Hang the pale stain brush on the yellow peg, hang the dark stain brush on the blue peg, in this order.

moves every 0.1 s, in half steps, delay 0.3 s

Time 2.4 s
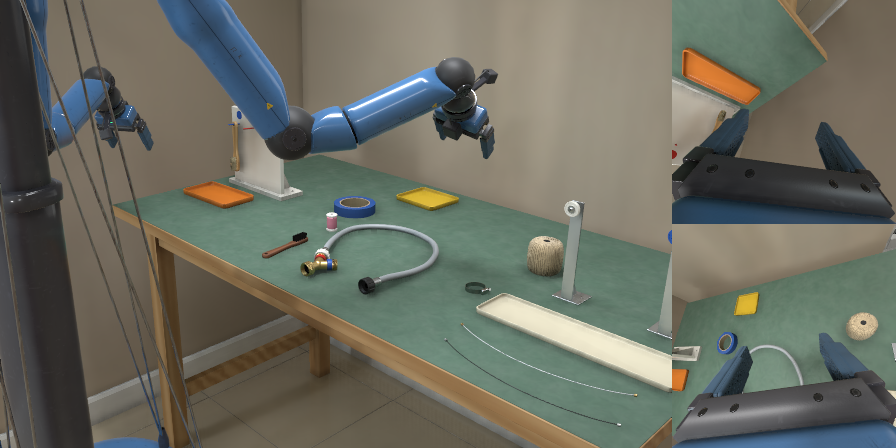C521 R569598628525570567579525444094e479578572 L363623724512581557403499523094e343591613

hold
R498492499
R494482500499498498500
R487466497498494494500
R481448497497490490500
R480448495498490492500
R484462496496494495500
R491480498
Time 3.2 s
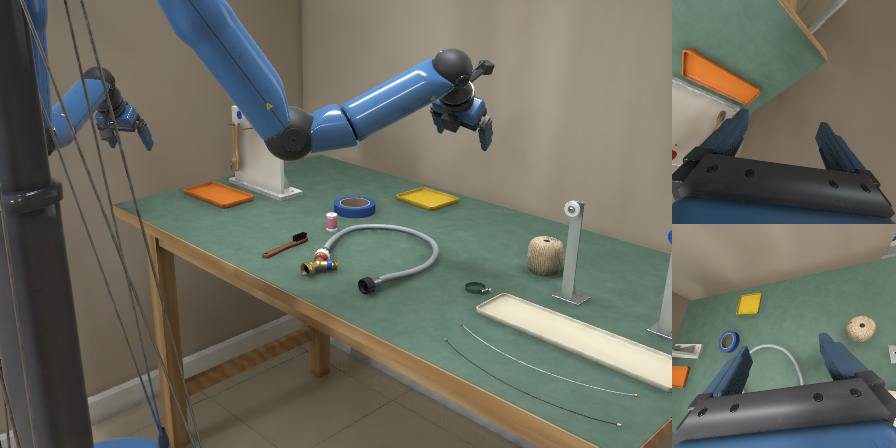C521 R566590627525570567583520447094e479578572 L364623724512581557403499523094e343591613

R498492501500498500500
hold
R500500500
hold
B502496497
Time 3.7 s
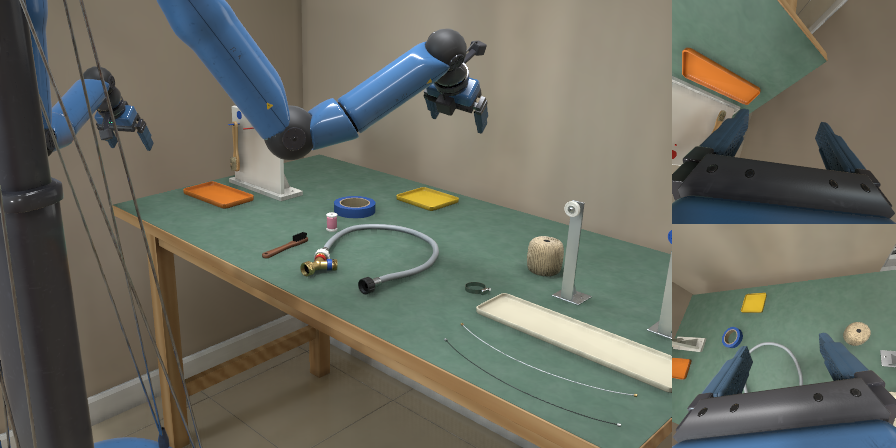C521 R564585627525570567585518450094e479578572 L364623724513581557403499523094e343591613

B505485490
B510470480
B514458472
B517451467
B517448465
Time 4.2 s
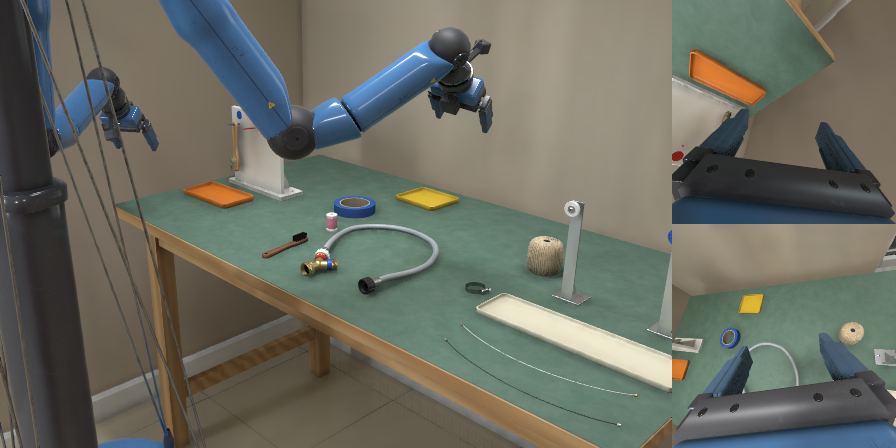C521 R570583619527570566583517447094e486578567 L373624723515581556403500526094e351591612

B516450467
B513459472
B510471480
B505485489
hold
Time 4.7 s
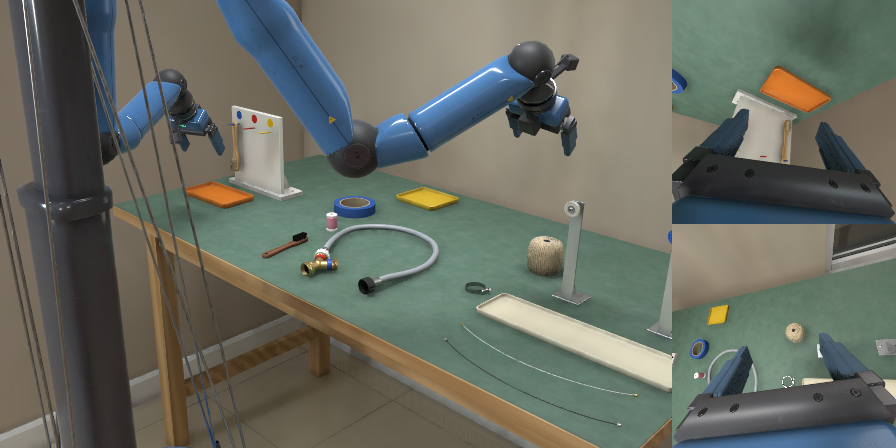C521 R605586581534570562575519437094e510578543 L423623709521581554408498538094e382591605

hold
hold
hold
hold
hold
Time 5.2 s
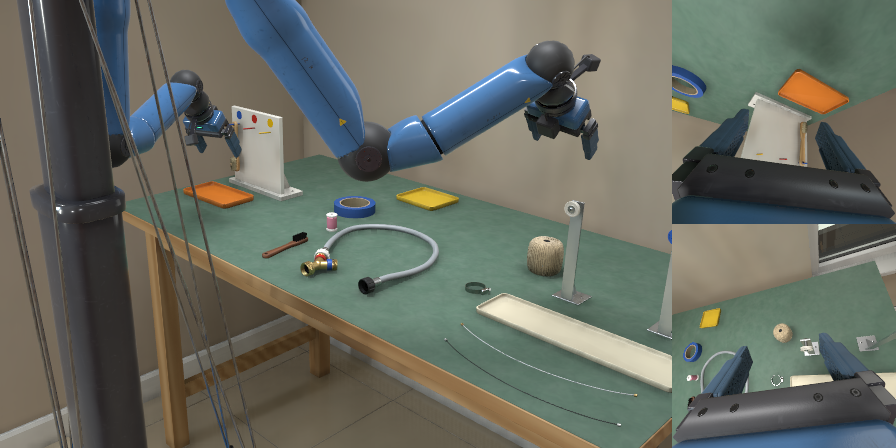C521 R605584579536570561575518436094e512578539 L424623709522581554408500539094e386591603

hold
hold
hold
L499500502499500498466
L501500502497496497500
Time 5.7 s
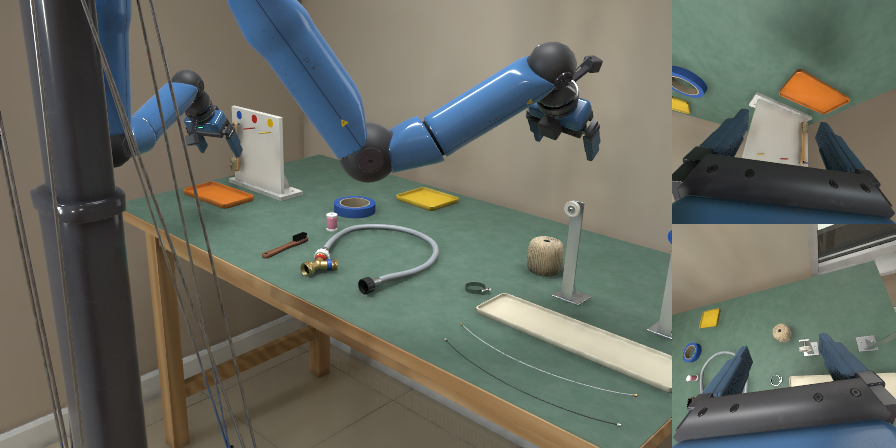C521 R606585578536570561575518436094e513578539 L425623709522581554408499539094e386591603

L502500506493492491500
L497500513487484483500
L496502522482476474500
L492502531476468465500
L491500536472464460500
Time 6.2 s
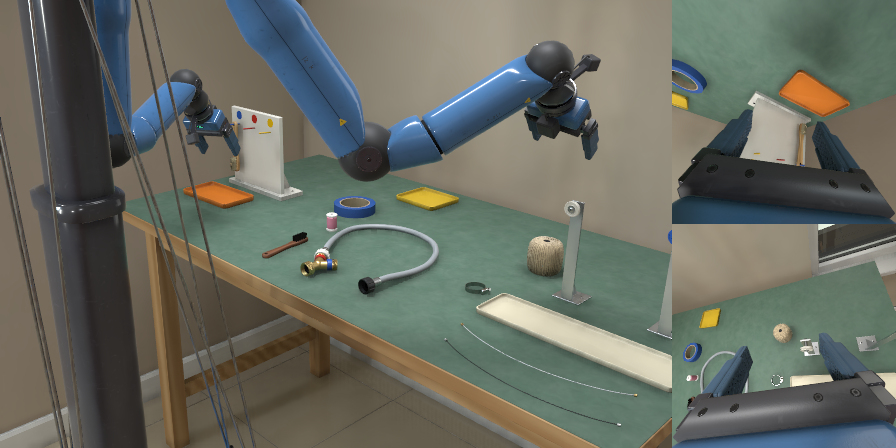C521 R606585578536570561575518436094e512578539 L425623711525582551406508532070e387592606

L492498538472464460500
L492498538472462458500
L491498536472462458500
L491496536472462458500
L492496538470462461500
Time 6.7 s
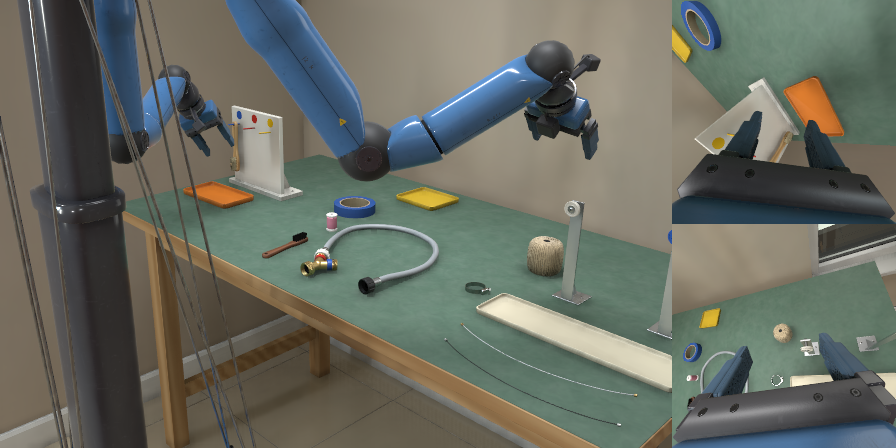C521 R605585579536570561575518436094e513578539 L423623720541582541412547494060e391592619

L490496540470464461500
L490496540472464458500
L490496540472462458500
L490496540472462460500
L492494540472462460500
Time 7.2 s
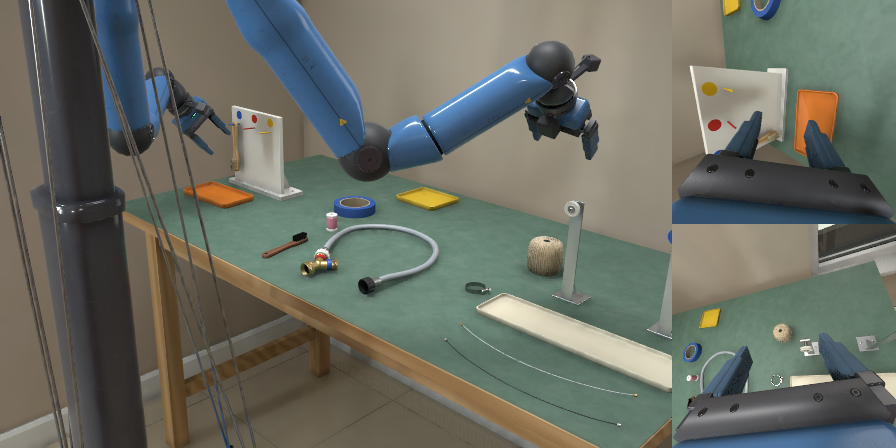C521 R605585579536570561575518436094e513578539 L420623731558573536446568450060e390591630

L493496541472462458500
L491498542472462458500
L493498543472462460500
L493498543472462460500
L495500543472462458500
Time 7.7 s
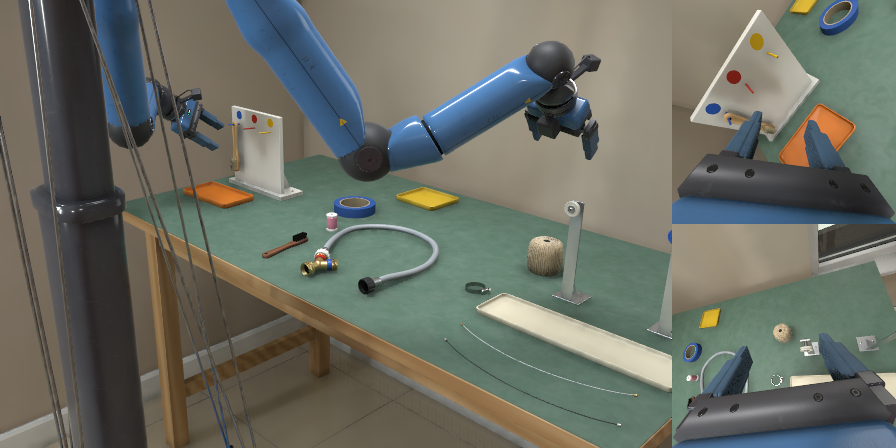C521 R605585579536570561575518436094e512578539 L418622743570557542498561421060e388590639

L495502543472462458500
L498504544472462460500
L502508543472462460500
L504508536476466465500
L504508528480472472500
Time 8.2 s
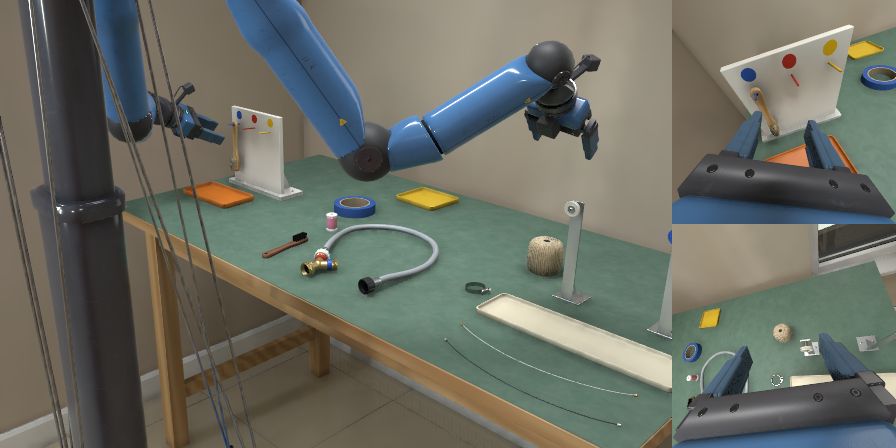C521 R605585579536570561575518436094e513578539 L417623756572541556551524417060e386588644

L503506520486480479500
L503502512492488488500
L501500504
hold
L500500500500500500500
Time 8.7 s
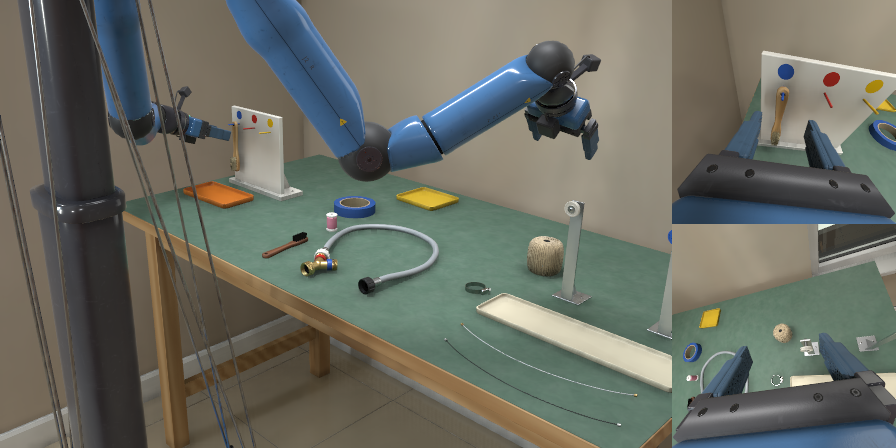C521 R605585579536570561575518436094e513578539 L418624762568535565569500427060e387587647

L500500500
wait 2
L502514506500500500484
L506528513
L517540522
L526546532
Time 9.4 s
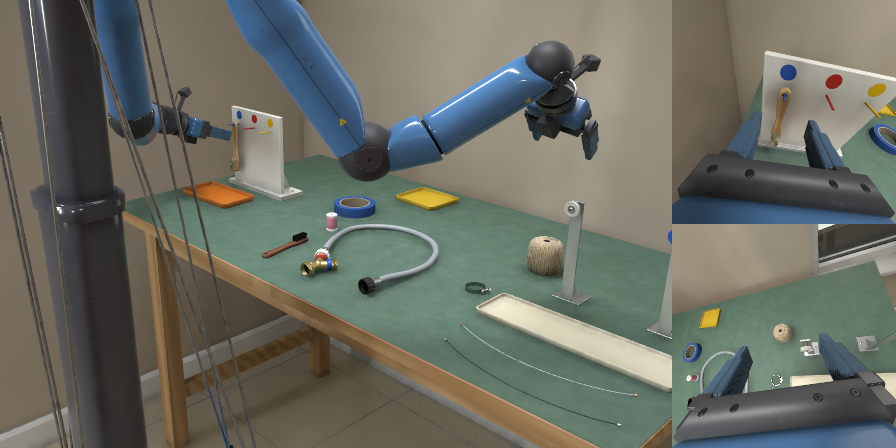C521 R605585579536570561575518436094e513578539 L418626763568535565569500428060e387587647

L528536534500500500500
L526522528
L517512518500500500500
L511506509
hold
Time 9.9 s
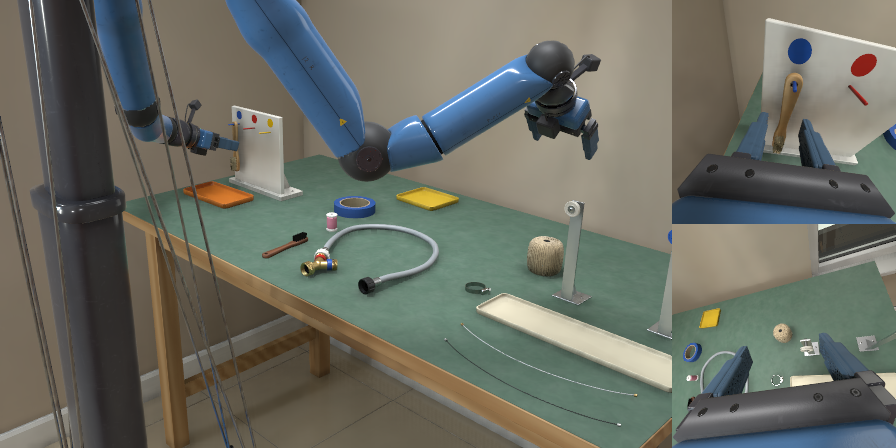C521 R605585579536570561575518436094e513578539 L424635771568534565569500427044e388582660

hold
hold
hold
hold
L500500500500500500460
L500498500500500500460
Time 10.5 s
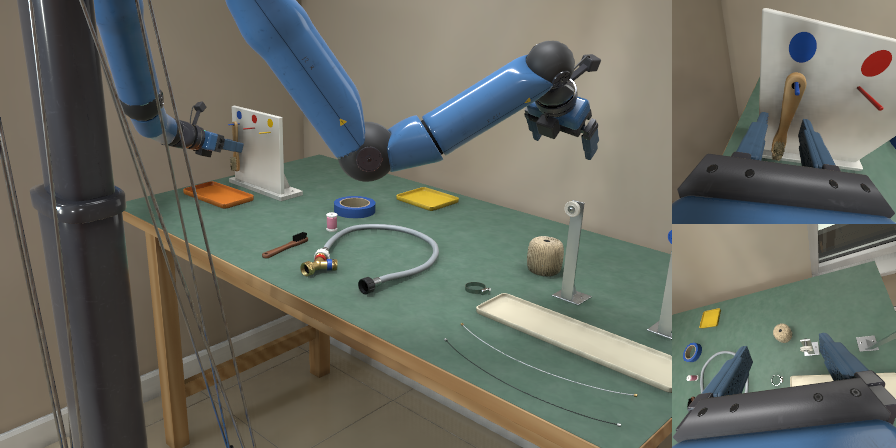C521 R605585579536570561575518436094e512578539 L426636772568534565569500427044e389580662

L500498500500500500460
hold
L500500500500500500464
hold
hold
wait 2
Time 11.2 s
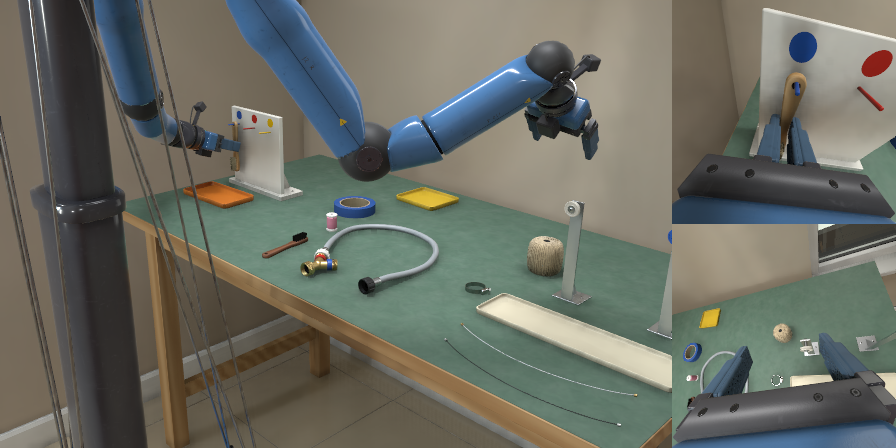C521 R605585579536570561575518436094e513578539 L426636772568534565569500427014e389580662

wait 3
L498498499
L496498495499500502500
L490498488497500503500
L483496482495500504500
L475494476493498506500
L472496468494500508500
L481498455495500505500
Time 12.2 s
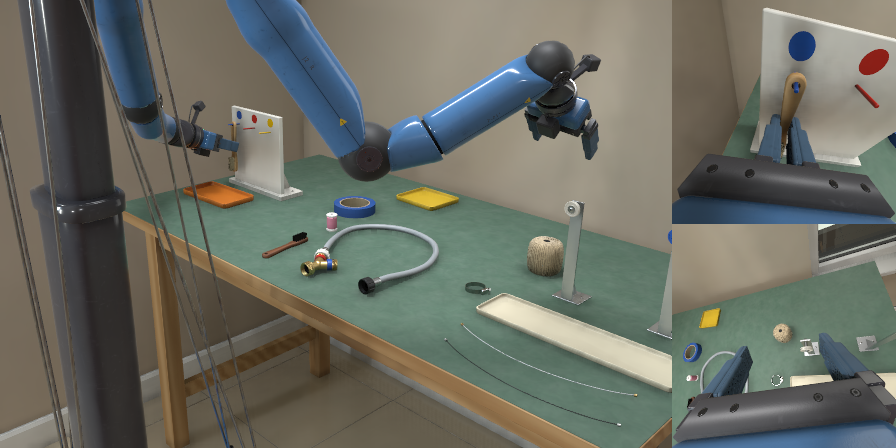C521 R606585579536570561575518436094e513578539 L424636770567537564569500427014e388582659

L499498444
L533502433
L560504425
L568504431
L563504443
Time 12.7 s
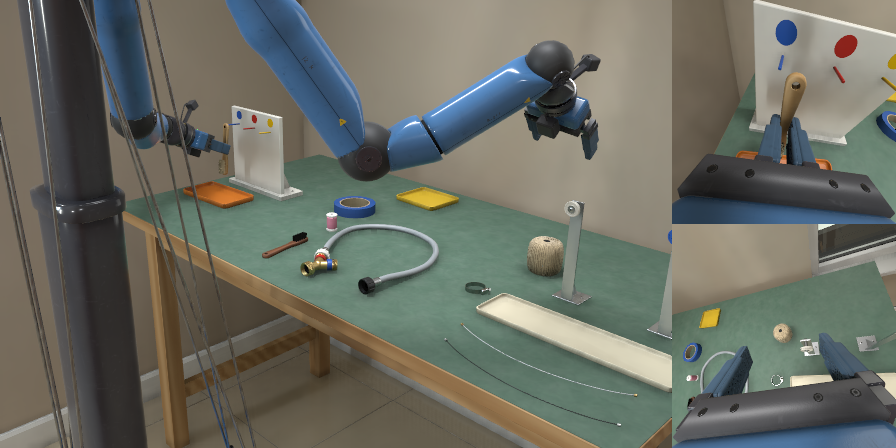C521 R605585579536570561575518436094e513578539 L423635756565543563569500428014e389589642

L547502462
L527502478
L512500490
hold
hold
